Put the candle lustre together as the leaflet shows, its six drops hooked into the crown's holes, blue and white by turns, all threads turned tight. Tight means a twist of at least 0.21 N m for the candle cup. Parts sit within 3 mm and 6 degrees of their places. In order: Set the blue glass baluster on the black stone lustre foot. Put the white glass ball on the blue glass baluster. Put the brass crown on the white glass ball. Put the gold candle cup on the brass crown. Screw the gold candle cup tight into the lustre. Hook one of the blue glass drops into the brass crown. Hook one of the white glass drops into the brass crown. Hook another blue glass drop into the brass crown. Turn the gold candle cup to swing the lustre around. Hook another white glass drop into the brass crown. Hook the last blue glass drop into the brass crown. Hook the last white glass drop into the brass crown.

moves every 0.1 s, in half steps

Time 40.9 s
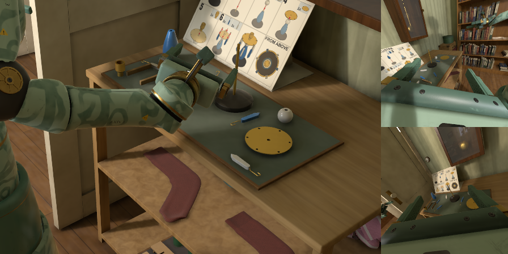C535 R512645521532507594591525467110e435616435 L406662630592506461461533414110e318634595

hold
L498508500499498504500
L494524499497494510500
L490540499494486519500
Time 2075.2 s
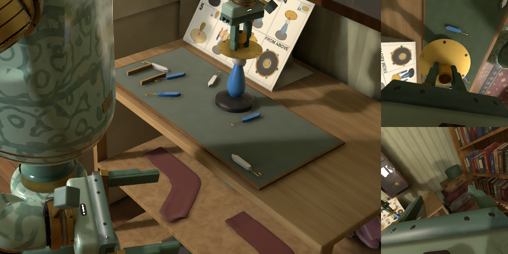C535 R498645409595507531529525408110e376632409 L537689621500600499420500440029e491582642

L500500500500500500471
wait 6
L500502500
hold
hold
L500502500500500500515
hold
hold
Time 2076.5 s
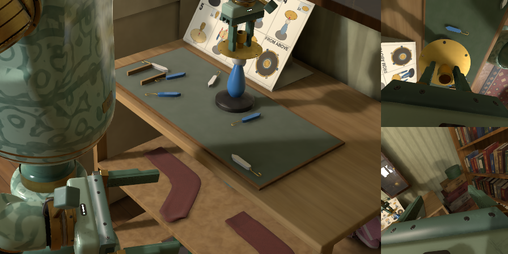C535 R498645409595507531529525408110e376632409 L537689621500600499420500440044e492582642

L498500500
L498500500500500500460
L500500500500500500460
L500500500498500500471
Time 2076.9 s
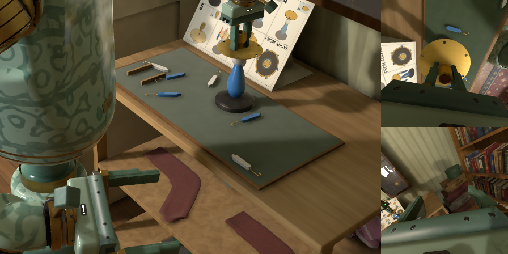C535 R498645409595507531529525408110e376632409 L537689621500600499420500440029e492581642

hold
hold
L500500500500500500500
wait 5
L500502500
hold
hold
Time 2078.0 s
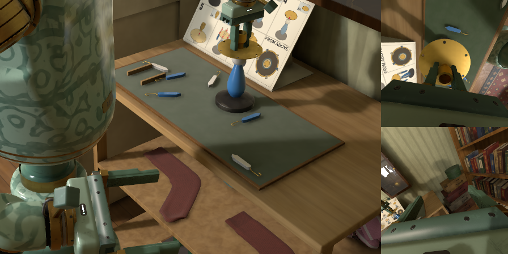C535 R498645409595507531529525408110e376632409 L537689621500600499420500440029e491582642

L500502500500500500515
hold
hold
L498500500
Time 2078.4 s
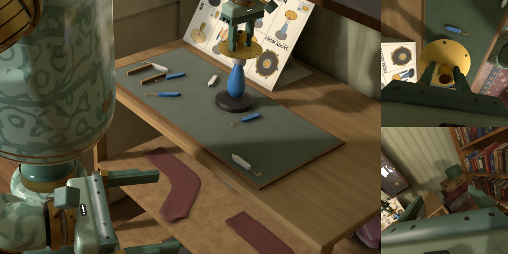C535 R498645409595507531529525408110e376632409 L537689621500600499420500440044e492582642

L498500500500500500460
L498500500500500500460
L500500500500500500470
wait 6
L500502500
hold
hold
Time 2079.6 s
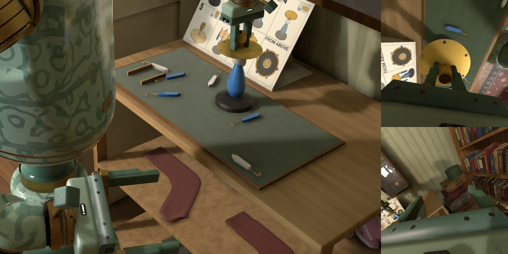C535 R498645409595507531529525408110e376632409 L537689621500600499420500440029e492582642

L500502500500500500515
hold
L498500500
hold
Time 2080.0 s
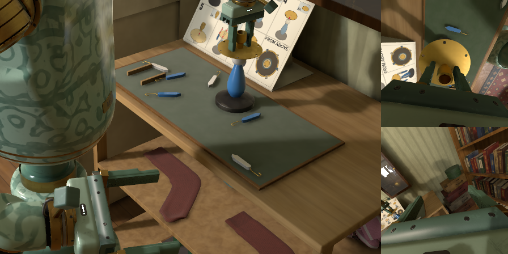C535 R498645409595507531529525408110e376632409 L537689621500600499420500440044e492581642

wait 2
L500500502500500500460
L500500502500500500460
L500500500500500500460
hold
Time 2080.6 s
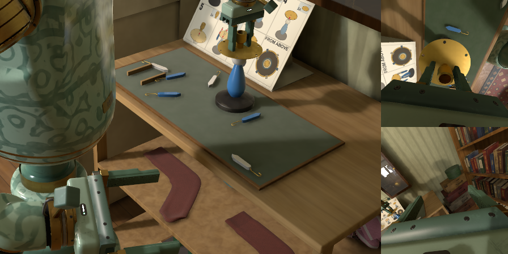C535 R498645409595507531529525408110e376632409 L537689621500600499420500440044e491581642

hold
L500500500500500500465
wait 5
L500502500
hold
hold
L500502500500500500515
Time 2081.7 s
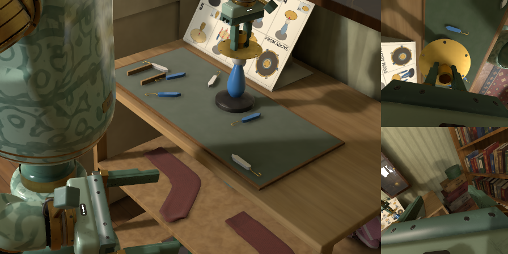C535 R498645409595507531529525408110e376632409 L537689621500600499420500440031e492581642

hold
hold
L498500500
L498500500498500500460
L500500500498500500460
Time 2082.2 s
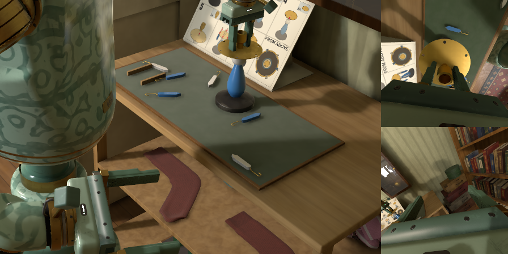C535 R498645409595507531529525408110e376632409 L537689621500600499420499440029e491582642

L500500500500500500471
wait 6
L500502500
hold
hold
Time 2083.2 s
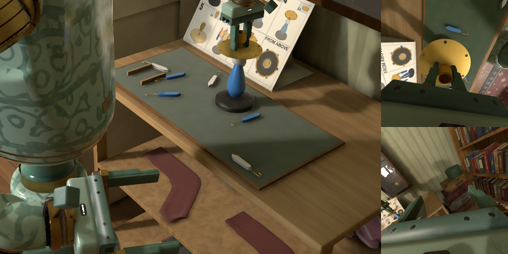C535 R498645409595507531529525408110e376632409 L537689621500600499420500440029e491582642

L500502500500500500515
hold
hold
hold
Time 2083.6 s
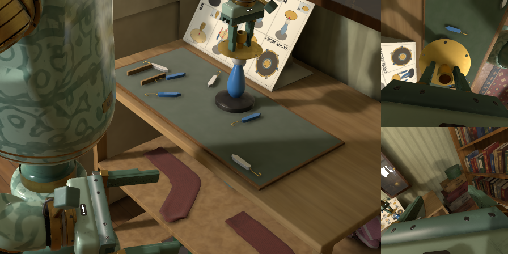C535 R498645409595507531529525408110e376632409 L537689621500600499420500440044e492582642

L498500500500500500460
L498500500500500500460
L500500500500500500471
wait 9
L500502500
hold
hold
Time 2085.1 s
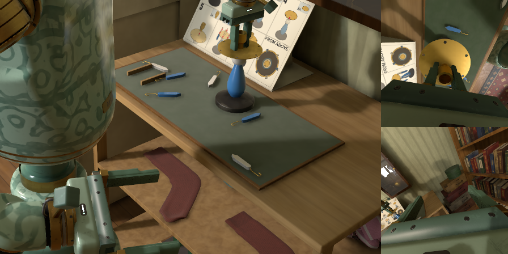C535 R498645409595507531529525408110e376632409 L537689621500600499420500440029e492581642

L500502500500500500515
hold
hold
L498500500
L498500500500500500460
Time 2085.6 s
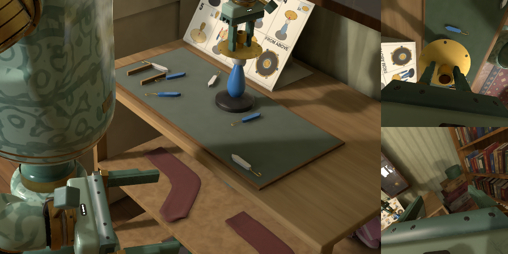C535 R498645409595507531529525408110e376632409 L537689621500600499420500440044e492581642

L500500500500500500460
L500500500500500500461
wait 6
L500502500
hold
hold
hold
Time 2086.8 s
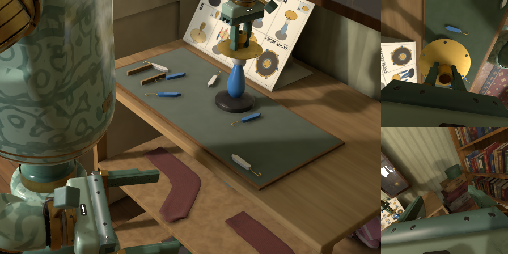C535 R498645409595507531529525408110e376632409 L537689621500600499420500440029e492581642

L500502500500500500515
hold
L498500502
hold
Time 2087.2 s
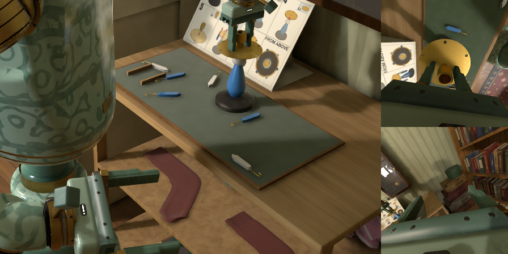C535 R498645409595507531529525408110e376632409 L537689621500600499420500440044e492581642

L500500500500500500460
L500500500500500500460
L500500500500500500468
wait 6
L500502500
hold
hold
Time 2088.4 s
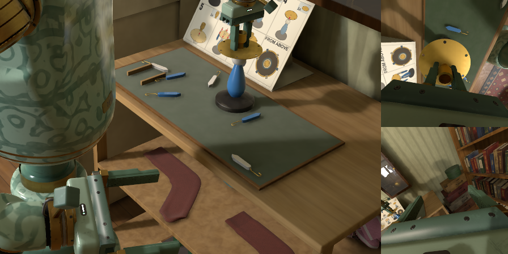C535 R498645409595507531529525408110e376632409 L537689621500600499420500440029e492581642

L500502500500500500515
hold
hold
hold
L498500500498500500460
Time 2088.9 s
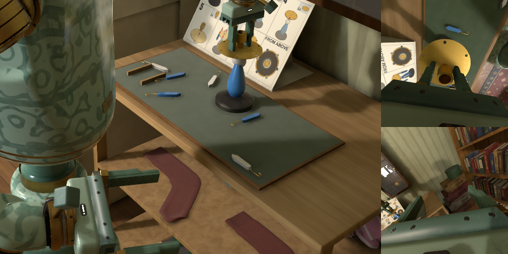C535 R498645409595507531529525408110e376632409 L537689621500600499420500440044e492581642

L498500500498500500460
L500500500500500498468
hold
L500502500500500500500
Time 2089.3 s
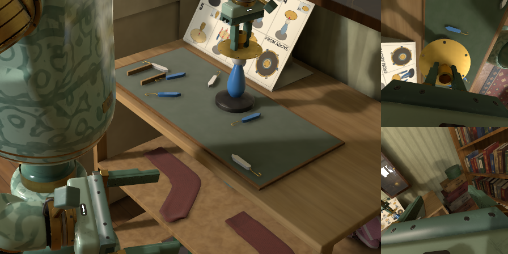C535 R498645409595507531529525408110e376632409 L537689621500600499420500440029e491581642

hold
hold
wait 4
L498502500500500500515
hold
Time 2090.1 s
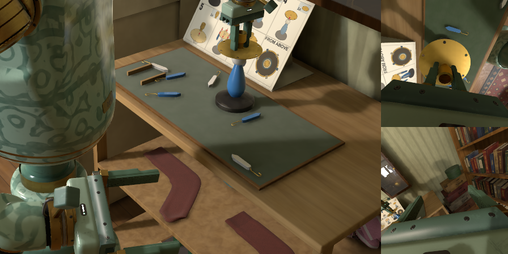C535 R498645409595507531529525408110e376632409 L537689621500600499420500440037e491582642

L500500500
hold
L500500502500500500460
L500500502500500500460
L500500500500500500460
L500500500
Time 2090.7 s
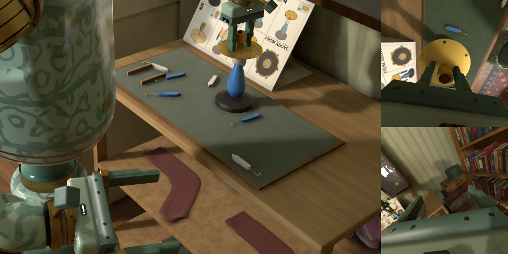C535 R498645409595507531529525408110e376632409 L537689621500600499420500440044e491581642

hold
hold
L500500500500500500471
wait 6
L500502500
hold
hold
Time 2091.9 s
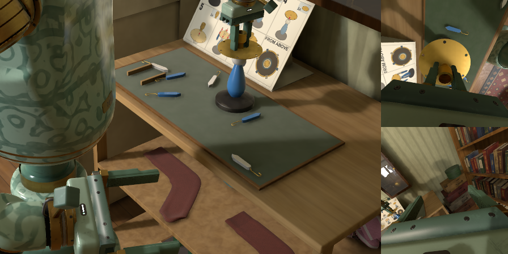C535 R498645409595507531529525408110e376632409 L537689621500600499420500440029e491581642

L500502500500500500515
hold
hold
hold
L500500500500500500460
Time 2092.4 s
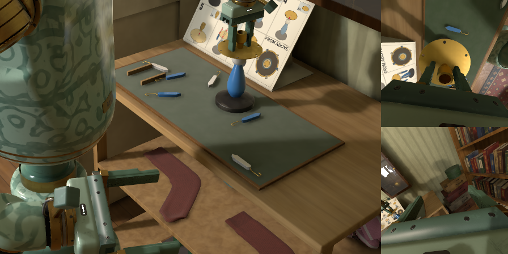C535 R498645409595507531529525408110e376632409 L537689621500600499420500440044e492581642

L500500500500500500460
L500500500500500500460
L500500500500500500490
L500500500500500500490
L500500500500500500490
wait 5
L500502500
hold
hold
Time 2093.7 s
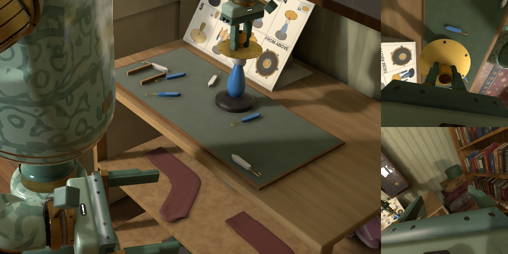C535 R498645409595507531529525408110e376632409 L537689621500600499420500440029e492581642

L500502500500500500515
hold
L498500500
hold
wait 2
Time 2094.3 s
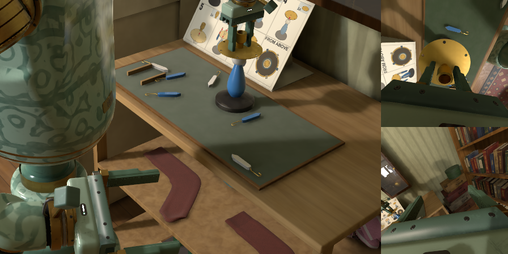C535 R498645409595507531529525408110e376632409 L537689621500600499420500440044e492581642

L500500500500500500460
L500500500500500500460
L500502502500500500471
hold
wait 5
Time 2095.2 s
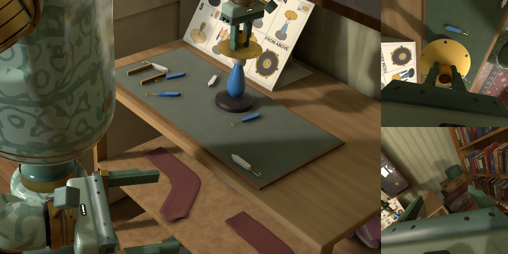C535 R498645409595507531529525408110e376632409 L537689621500600499420500440029e492581642

L500502500500500500515
hold
L500500500
hold
L500500502500500498460
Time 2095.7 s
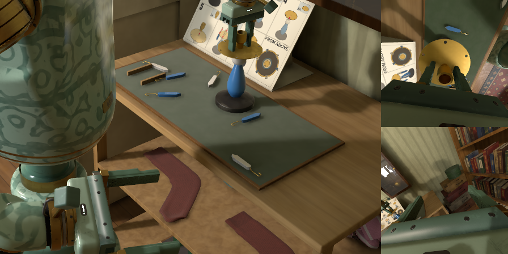C535 R498645409595507531529525408110e376632409 L537689621500600499420499440044e492581642

L500500500500500498460
L500500500500500500460
L500500500500500500490
L500500500500500500490e495506505
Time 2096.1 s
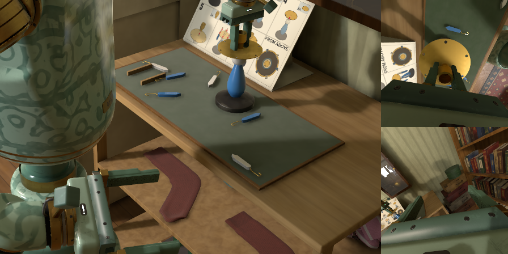C535 R498645409595507531529525408110e376632409 L537689621501600499420500440029e491581642

L500500500500500500490
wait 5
L500502500
hold
hold
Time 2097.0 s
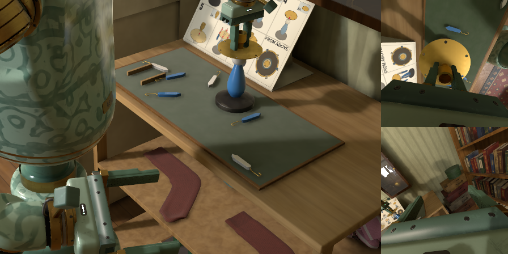C535 R498645409595507531529525408110e376633409 L537689621500600499420500440029e491582643

L500502500500500500515
hold
hold
hold
L500500500500500500460
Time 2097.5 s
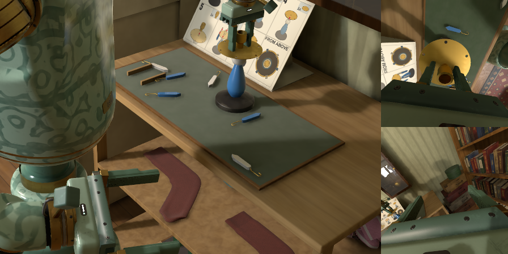C535 R498645409595507531529525408110e376633409 L537689621500600499420500440044e491582643

L500500500500500500460
L500502500500500500471
hold
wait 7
L500502500500500500515
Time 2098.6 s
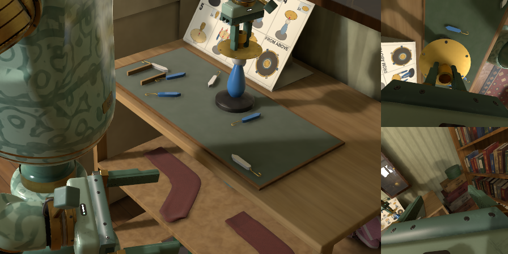C535 R498645409595507531529525408110e376633409 L537689621500600499420500440029e491582643

hold
L500500500
hold
L500500500498500500460
L500500500500498500460
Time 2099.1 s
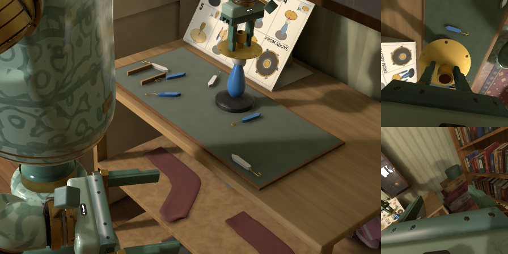C535 R498645409595507531529525408110e376633409 L537689621500600499420499440044e491582643

L500500500500500498460
L500500500500500500490
L500500500500500500490
L500500500500500500490
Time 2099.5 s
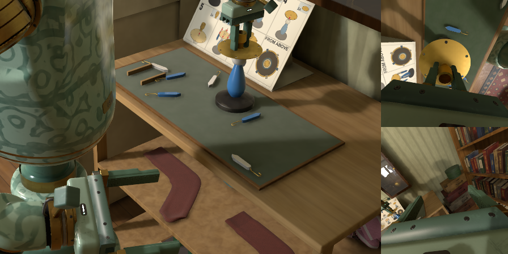C535 R498645409595507531529525408110e376633409 L537689621500600499420500440029e491582643

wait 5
L500502500
hold
hold
L500502500500500500515
hold
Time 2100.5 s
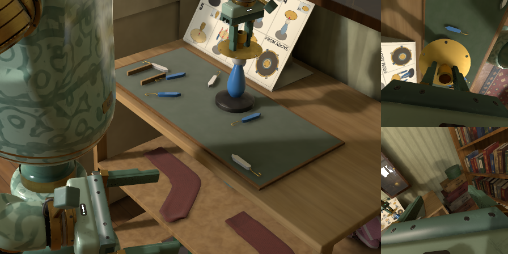C535 R498645409595507531529525408110e376633409 L537689621500600499420500440044e491582643

hold
L498500500
L498500500500500500460
L500500500500500500460
L500500500500500500461
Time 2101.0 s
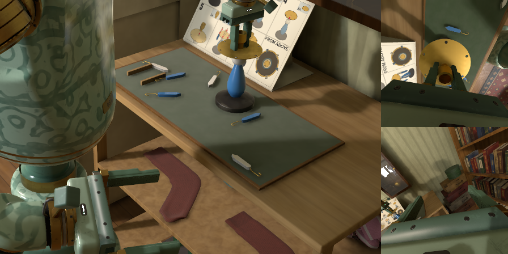C535 R498645409595507531529525408110e376633409 L537689621500600499420500440029e491582642

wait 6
L500502500
hold
hold
L500502500500500500515
hold
hold
